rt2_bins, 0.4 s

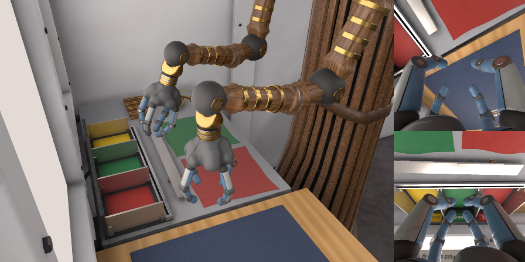R 661 -145 157, 37 -4 -93, 75 61 27, 31, tips 0 -25 179, 25 0 179, 0 26 179, -26 0 179. L 642 216 154, 0 0 -100, -99 -15 0, 84, tips 0 52 179, 52 0 178, 0 -52 178, -52 0 178. Base. Camera 992 818 794, -39 -74 -54, -88 48 -2

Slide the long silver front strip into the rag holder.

0 93 70 134 131 143 128 215 128 128 128 128 128 128 128 128 128 128 128 128 129 88 115 128 128 69 146 128 128 128 128 128 128 128 128 128 128 128 128 128 128 128
